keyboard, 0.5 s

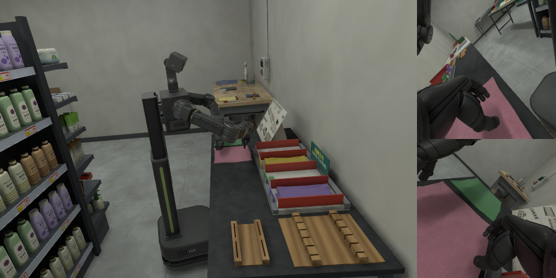R 176 725 1664, 0 100 4, 1 -4 100, 40, tips 13 13 104, 18 66 105, 3 66 105, -11 66 102, -23 68 92. L -8 725 1667, 0 100 -2, 1 2 100, 40, tips 13 -13 104, 17 -66 105, 3 -66 105, -11 -66 102, -23 -68 92. Base. Camera 782, -4 37 93, 100 10 0

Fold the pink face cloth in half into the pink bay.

R> d2 f31 s2 L> d2 f31 s2 x1
